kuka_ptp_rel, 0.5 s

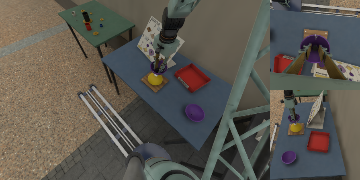R joints -48 35 113 0 32 51, 501 517 166, 0 0 -100, 5 100 0, 35. Torso joints 147. Camera 24 258 758, 33 35 -88, 73 -68 0

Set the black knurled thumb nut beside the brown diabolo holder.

PTP_REL {A1 -0.07, A2 0.03, A3 -0.09, A4 -0.21, A5 0.19, A6 44.72}
